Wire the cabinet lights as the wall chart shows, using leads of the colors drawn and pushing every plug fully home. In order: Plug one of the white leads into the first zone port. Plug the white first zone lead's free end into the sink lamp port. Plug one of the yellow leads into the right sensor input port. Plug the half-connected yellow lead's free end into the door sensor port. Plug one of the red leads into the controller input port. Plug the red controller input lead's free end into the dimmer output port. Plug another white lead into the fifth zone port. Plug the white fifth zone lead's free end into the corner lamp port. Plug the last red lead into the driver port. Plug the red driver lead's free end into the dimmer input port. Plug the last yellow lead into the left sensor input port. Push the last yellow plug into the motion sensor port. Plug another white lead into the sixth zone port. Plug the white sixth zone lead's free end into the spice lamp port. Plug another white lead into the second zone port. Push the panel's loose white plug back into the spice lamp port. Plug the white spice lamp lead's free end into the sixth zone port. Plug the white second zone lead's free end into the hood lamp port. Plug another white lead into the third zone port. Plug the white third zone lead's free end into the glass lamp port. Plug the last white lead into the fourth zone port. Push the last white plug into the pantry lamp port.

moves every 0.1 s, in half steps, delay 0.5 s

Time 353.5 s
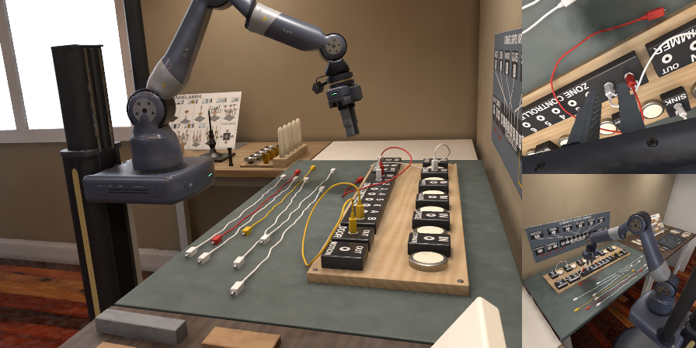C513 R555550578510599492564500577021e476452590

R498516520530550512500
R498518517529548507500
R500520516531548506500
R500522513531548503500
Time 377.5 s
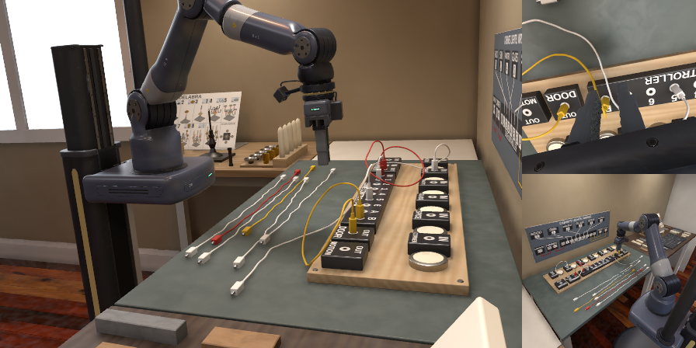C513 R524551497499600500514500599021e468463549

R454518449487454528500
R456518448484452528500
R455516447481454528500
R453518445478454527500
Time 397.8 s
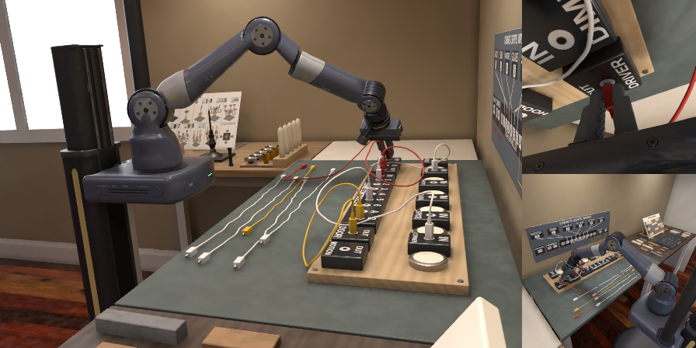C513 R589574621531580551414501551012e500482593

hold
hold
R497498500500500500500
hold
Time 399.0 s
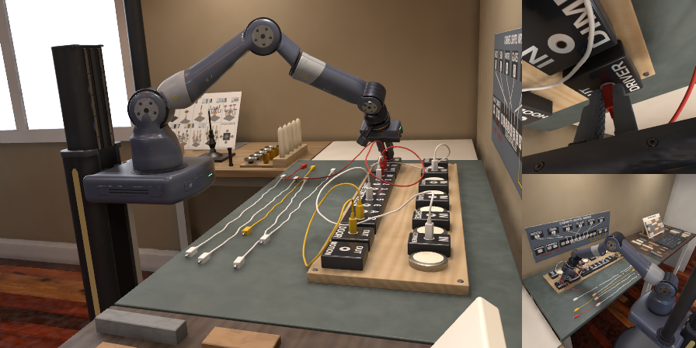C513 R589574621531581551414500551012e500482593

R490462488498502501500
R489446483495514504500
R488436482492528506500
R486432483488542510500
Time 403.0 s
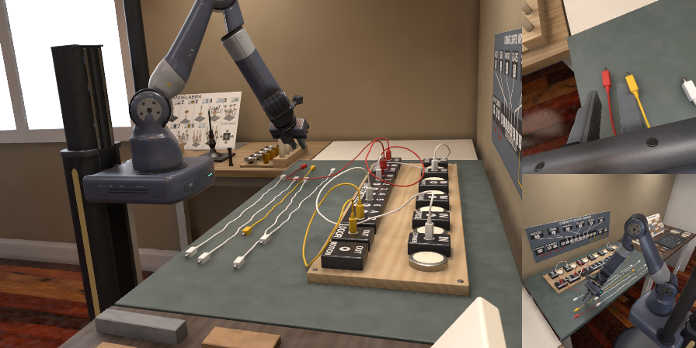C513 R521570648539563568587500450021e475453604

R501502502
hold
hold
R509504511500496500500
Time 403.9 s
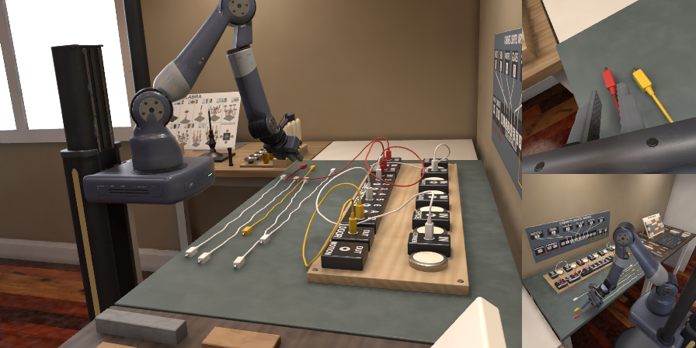C513 R523578652545559567583500444021e483461610

R501508504
hold
hold
hold
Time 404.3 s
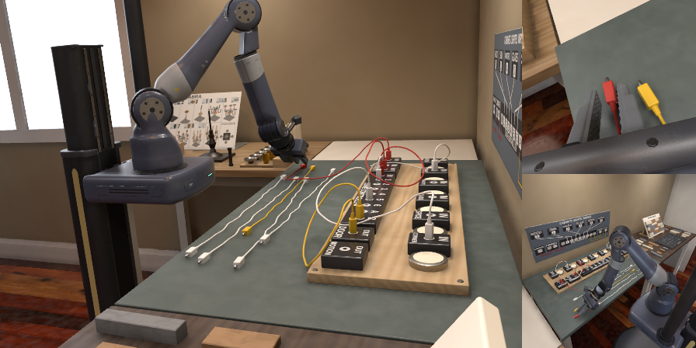C513 R527583659540559570587500450021e488467613

R499498498500500500479
hold
hold
hold
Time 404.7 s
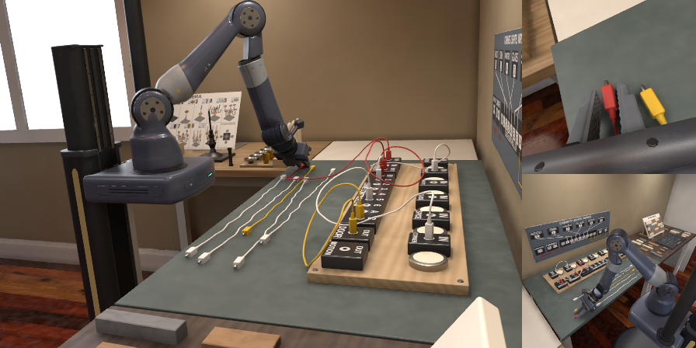C513 R528585660540559570587500450021e489468614

R497496500
R499480498499498498500
R500460497497498500500
R505438493487494503500
R512428486474490506500
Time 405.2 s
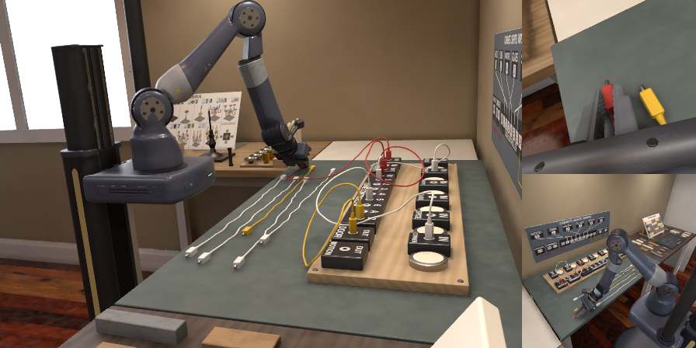C513 R528585660540559570587500450012e489468614

R526436472469490507500
R538452462468490505500
R542462456470490504500
R542466453468490505500
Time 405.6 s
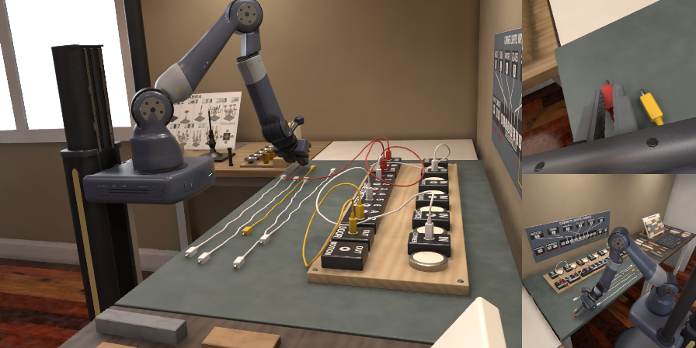C513 R528580659539561569587500451012e482460613

R544470449465488507500
R547472447462488507500
R552472443458486508500
R557468437452484507500
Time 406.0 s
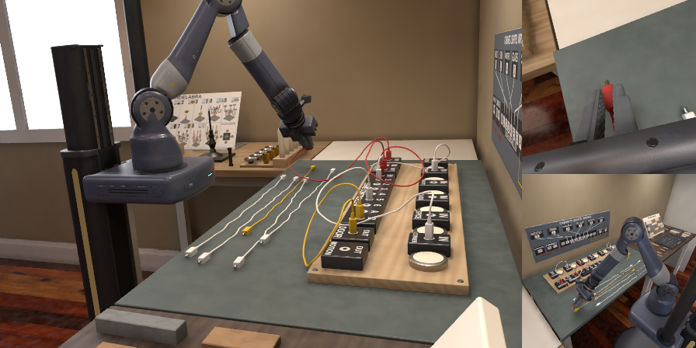C513 R534567654531576557591493460012e472451609

R563464432448484508500
R564466433446484510500
R567466436446482510500
R568468438449482510500
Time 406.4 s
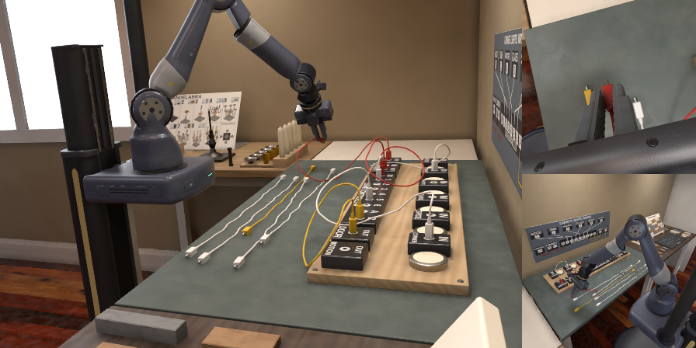C513 R546560642522591534595488472012e472450607

R571472438449482510500
R574480438448482508500
R569510439448482508500
R561546438449482510500
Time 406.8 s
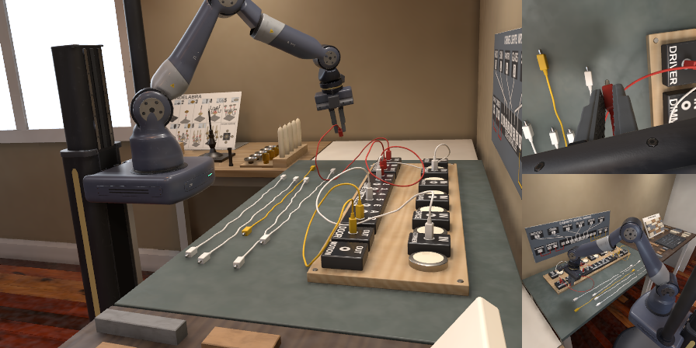C513 R559553629514599503598486487012e479457610

R537572450456484509500
R515582465465486507500
R502572478480490503500
R499558483
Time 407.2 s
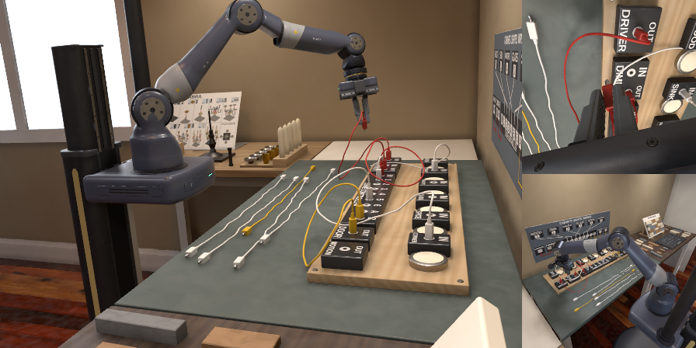C513 R577549614510593464599492506012e493473615

R497538487
R497522493
R498508497
hold
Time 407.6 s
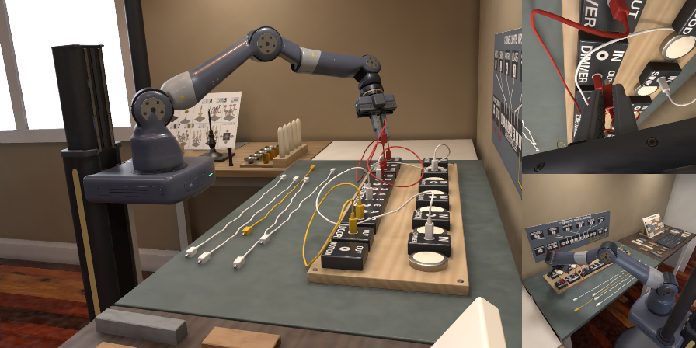C513 R583564606510581442599500516012e500490618

hold
hold
hold
hold
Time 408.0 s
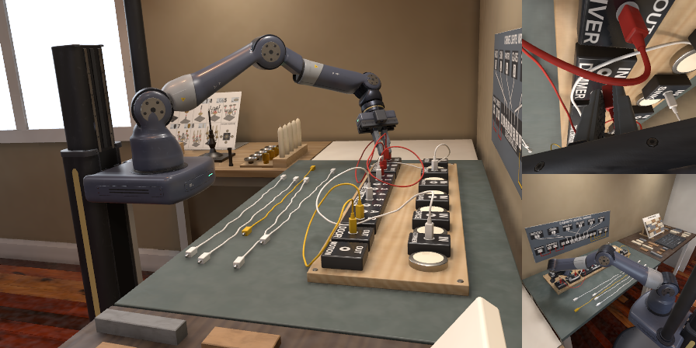C513 R583570604510581442599500516012e501492618

R497502500
R496506501
R496508501
R497510500
R499510498
R497512500
R497514500
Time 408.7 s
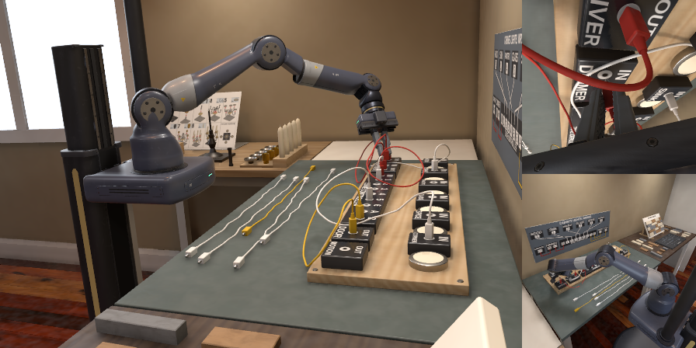C513 R583571604510581442599500517012e502492618

R497516500
R497518500
R497522500
R497522500
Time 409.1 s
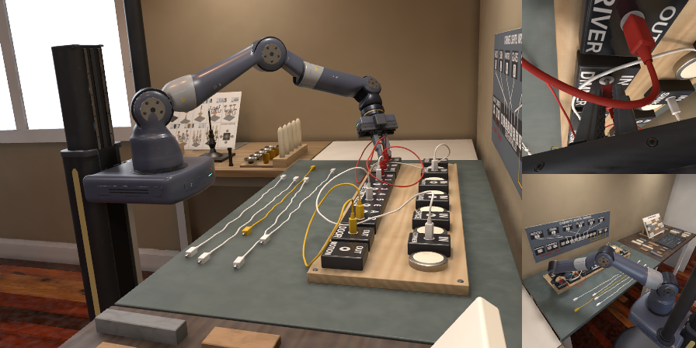C513 R583573604510581442599500516012e502493618

R497514500
R497510500
R497504500
R497502500
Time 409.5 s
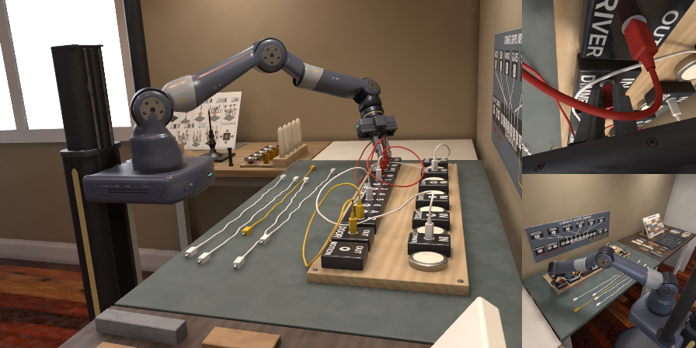C513 R583574604510580441599500517012e502495618

hold
hold
R499498498500500500500
hold
hold
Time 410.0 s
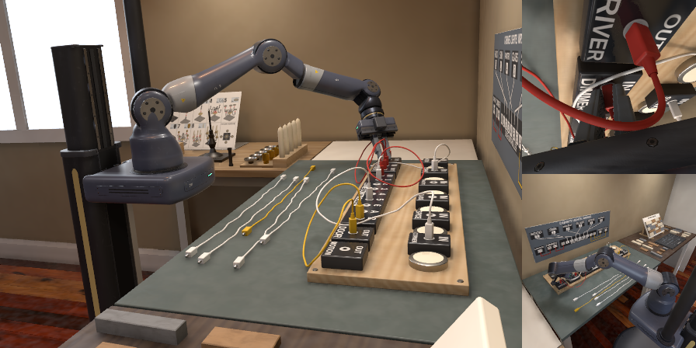C513 R583574604510580441599500517012e502494618

hold
hold
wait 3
R497498500500500500510
R497498500500500500509
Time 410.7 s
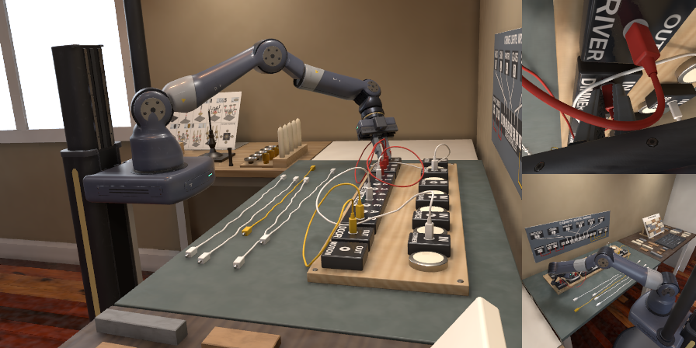C513 R583574604510580441599500516012e502494618

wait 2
R497494500
R497482505502500499500
R496464511504500499500
R495438519513504500500
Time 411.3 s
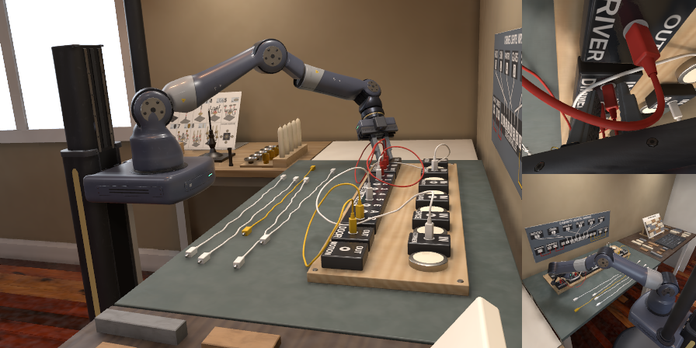C513 R583574604510580441599500516021e502494618

R493422523524506498500
R491410527537510496500
R482410532546512494500
R462434536550514496500
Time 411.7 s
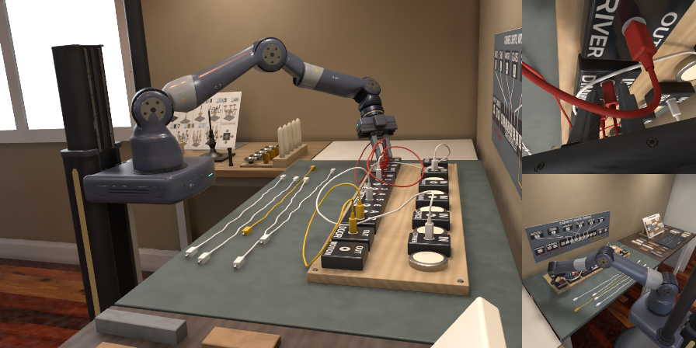C513 R583569606510582443599500516021e501492618

R442460536552514494500
R429488536552514494500
R425510534553514496500
R425526532553512496500
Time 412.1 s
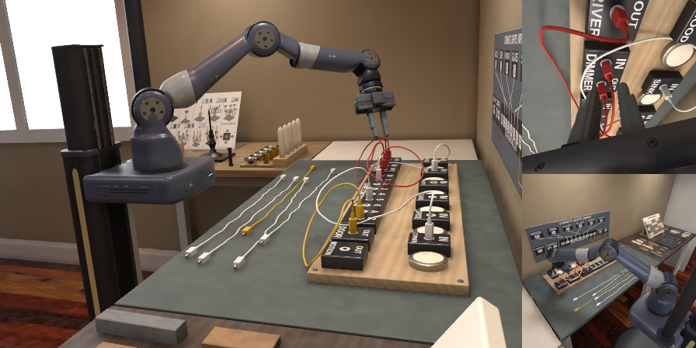C513 R580551613509594468599493508021e496478614

R428530529550512496500
R428532529550514496500
R428534529553514496500
R427534527553514496500
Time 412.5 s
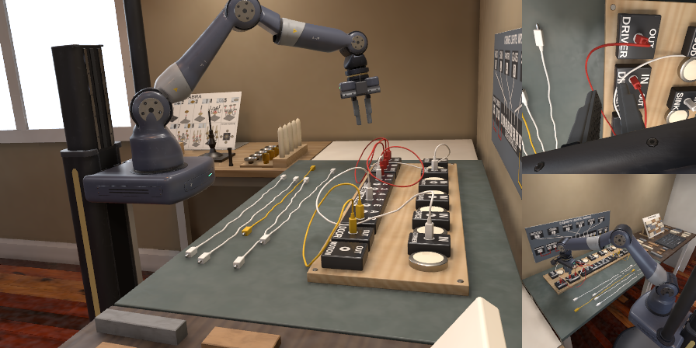C513 R565550621511599505599489494021e484460606

R426534529552514494500
R423538531550512496500
R425542534550512496500
R438550537546512497500
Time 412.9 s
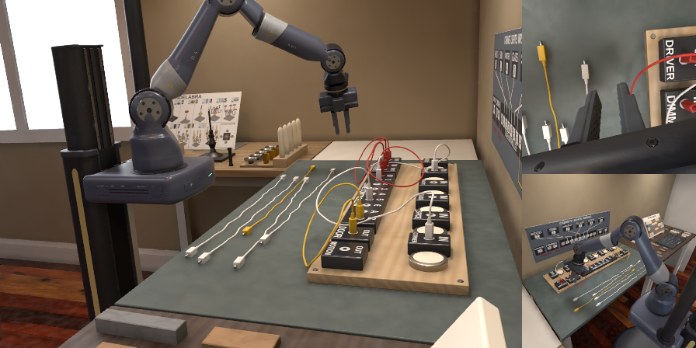C513 R550557627517590540598491480021e475452600

R456552535536510497500
R477550529520506497500
R492542522509502498500
R498528514
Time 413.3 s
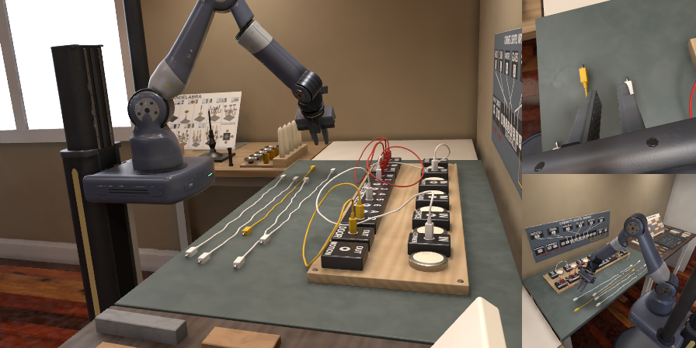C513 R534566635525569568595497469021e476453595

R501514507
R500506503
hold
R497498500
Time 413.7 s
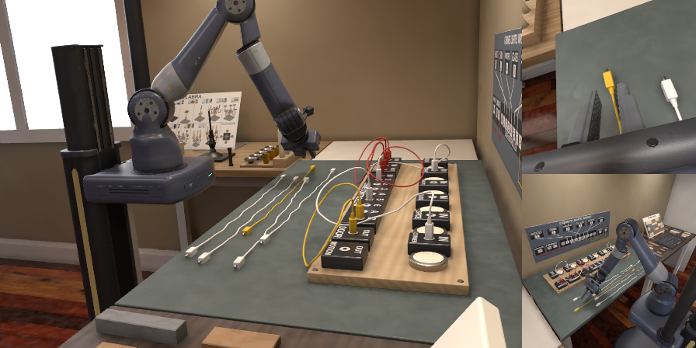C513 R530577641528559576594500465021e486462596

hold
hold
R498500501
R506504513
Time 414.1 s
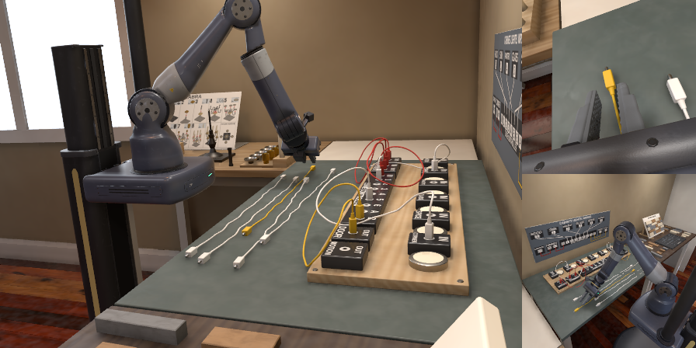C513 R531578641528559576594500465021e488464596

R511510527500498500500
R513522536
R512530537500498500500
R508528527
R504518515
R502508506500500497500
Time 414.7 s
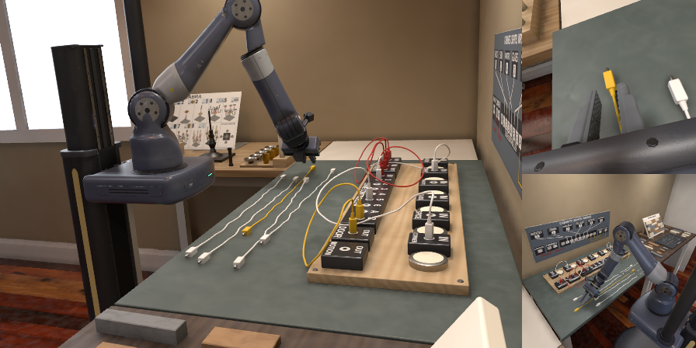C513 R532579643528559576594500465021e489465598

R498502501
hold
hold
R499496498500500500479
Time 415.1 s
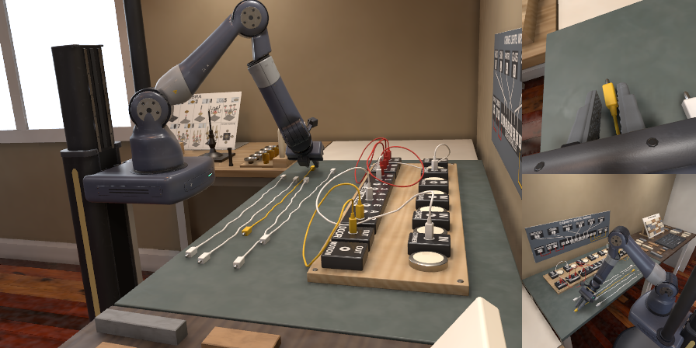C513 R534585650527559576594501467021e492470603

hold
hold
hold
R499496498
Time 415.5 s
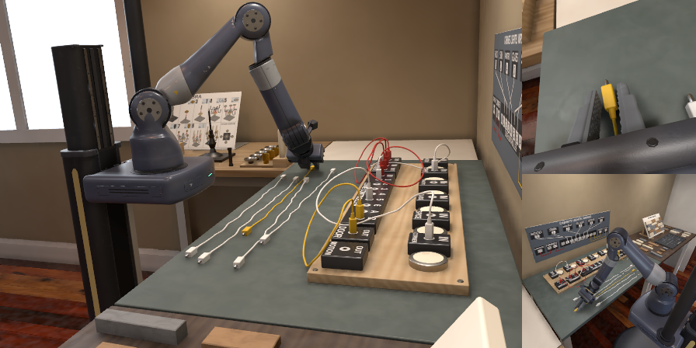C513 R534585651527559576594500467021e493471603

R499480498
R499460496498500501500
R498438484491498502500
R499424467484496502500
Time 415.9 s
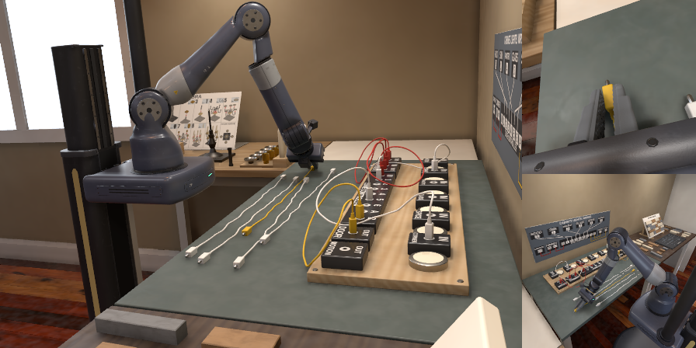C513 R534585651527559576594500467012e493471603

R499432429475496504500
R501452392471496505500
R500464372469494507500
R498472366465494507500
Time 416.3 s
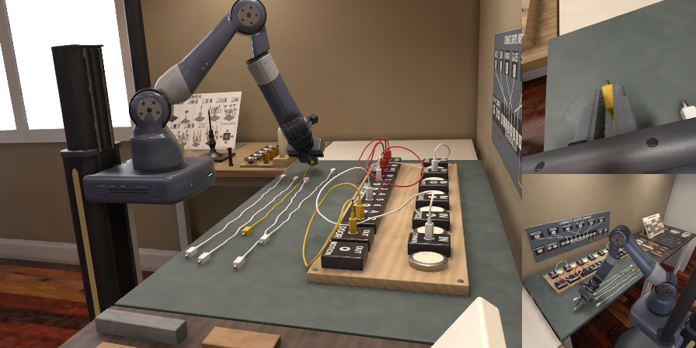C513 R534575649526562574595499468012e487464602

R497474364462494507500
R495474366462492507500
R493474363459492507500
R493476363458494508500
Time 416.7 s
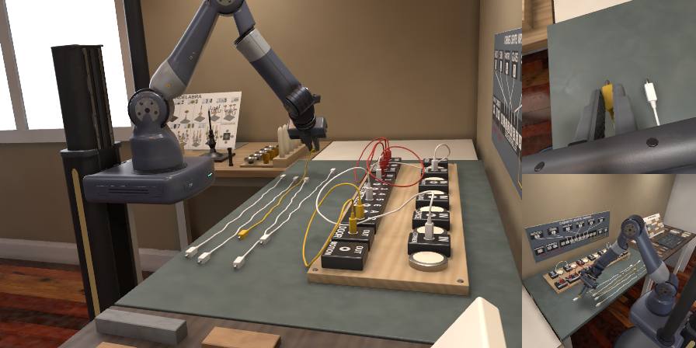C513 R535565626521578560596496472012e475452594

R495474363458494508500
R497474362456492509500
R498476363456492509500
R501474361456492509500
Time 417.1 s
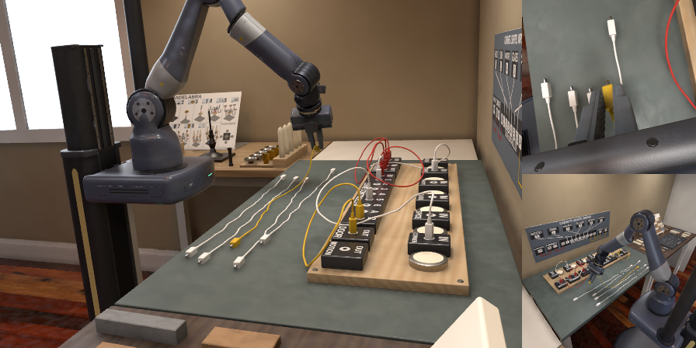C513 R534560597515592536597493478012e467447587

R505474363458492508500
R509476364458492508500
R515476365458494508500
R524476363459494507500
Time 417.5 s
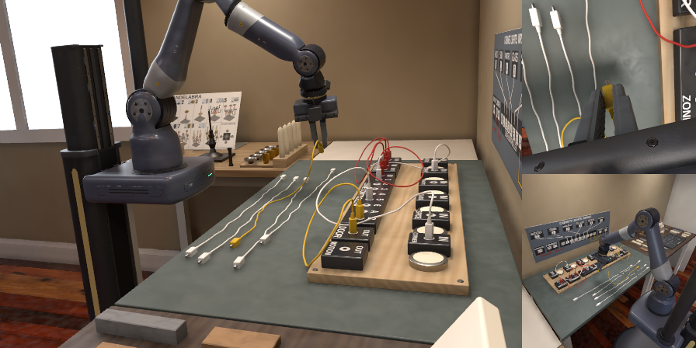C513 R534555571508599510598493484012e464446583

R530484368462492507500
R534494370462492507500
R534524383465494505500
R530554397468494505500
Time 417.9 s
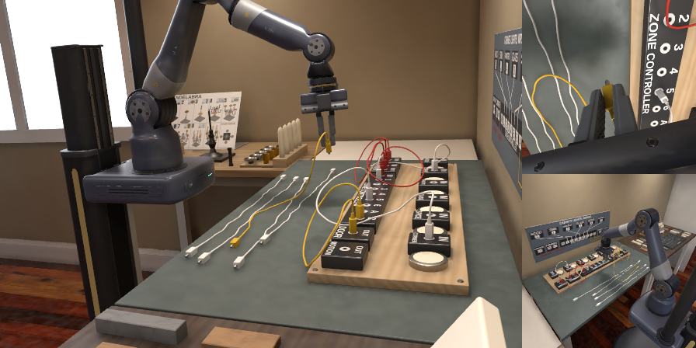C513 R537548538503597476599495491012e467448578

R518576427474496506500
R508586455478496505500
R500576474
R496560485
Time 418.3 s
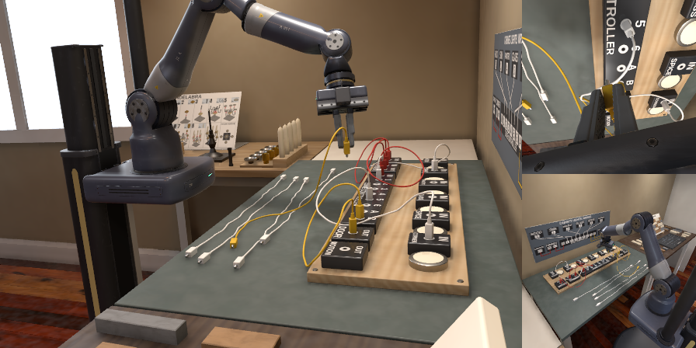C513 R545550511500588452600498496012e475457570

R495538491
R496524495
R499510498
hold
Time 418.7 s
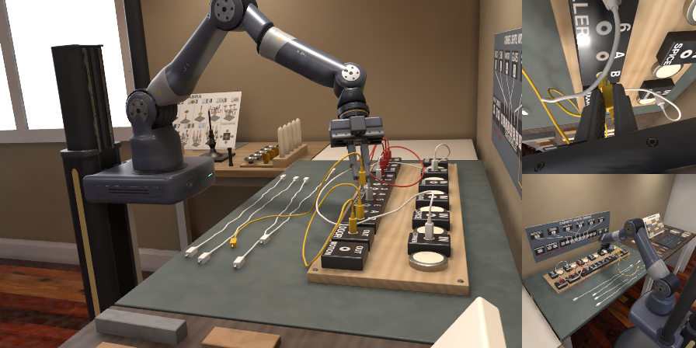C513 R547565501499581441600500499012e485468565

hold
hold
hold
hold
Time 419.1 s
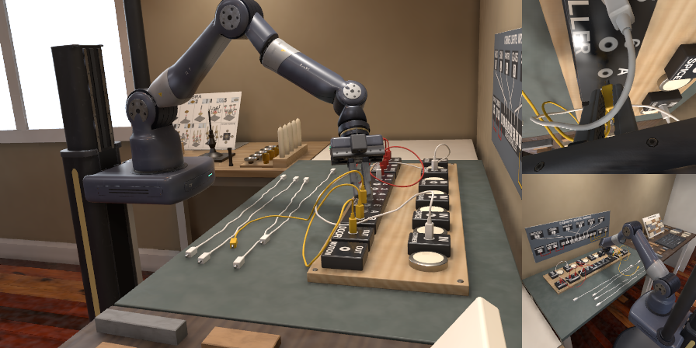C513 R546570500499581442600500499012e486471563

R498500501
hold
R498498501
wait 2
R498500501
R498504501
R498506501
R498508501
R497510500
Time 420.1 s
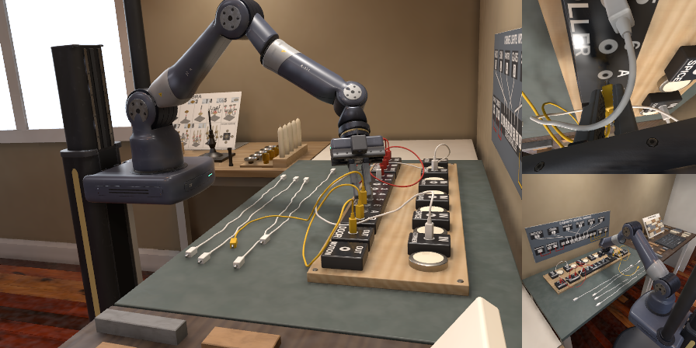C513 R546570501499581442600500499012e486471563

R497510500
R498512501
R498514501
R498516501
